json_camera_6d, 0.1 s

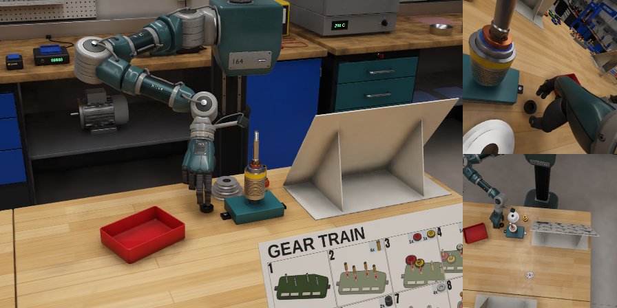R -65 103 1417, -2 91 40, -7 40 -91, 49, tips 15 15 124, 24 79 125, 7 79 125, -10 40 66, -21 39 59. Base. Camera 1583, 1 -91 -41
{"arm": {"position": [-0.065, 0.103, 1.417], "rotation": [0.997, 0.043, -0.058, -0.070, 0.403, -0.913], "gripper": 0.049, "thumb": [0.015, 0.015, 0.124], "index": [0.024, 0.079, 0.125], "middle": [0.007, 0.079, 0.125], "ring": [-0.010, 0.040, 0.066], "little": [-0.021, 0.039, 0.059]}, "base": [0.000, 0.000, 0.000]}

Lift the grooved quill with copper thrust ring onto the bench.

{"arm": {"position": [-0.065, 0.103, 1.417], "rotation": [0.997, 0.043, -0.057, -0.070, 0.403, -0.913], "gripper": 0.051, "thumb": [0.015, 0.008, 0.125], "index": [0.022, 0.086, 0.126], "middle": [0.005, 0.066, 0.118], "ring": [-0.010, 0.040, 0.066], "little": [-0.021, 0.039, 0.059]}, "base": [0.000, 0.000, 0.000]}
